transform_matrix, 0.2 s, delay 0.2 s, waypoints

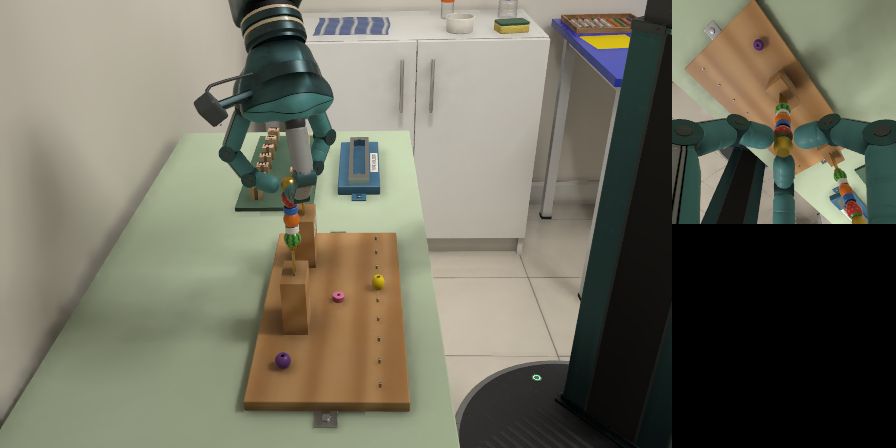R 606 -63 185, 0 0 -100, -27 -96 0, 20, tips 0 -18 136, 16 9 136, -16 9 136. Base. Camera 927 484 504, -50 -71 -49, -81 58 -3
matrix: 0.964 -0.267 -0.001 0.606 -0.267 -0.964 -0.004 -0.063 0.000 0.004 -1.000 0.185; gripper: 0.020; thumb: 0.000 -0.018 0.136; index: 0.016 0.009 0.136; middle: -0.016 0.009 0.136
base: 0.000 0.000 0.000

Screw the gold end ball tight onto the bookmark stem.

matrix: 0.971 0.239 0.005 0.607 0.239 -0.971 0.003 -0.063 0.006 -0.001 -1.000 0.185; gripper: 0.019; index: 0.016 0.010 0.136; middle: -0.016 0.010 0.136
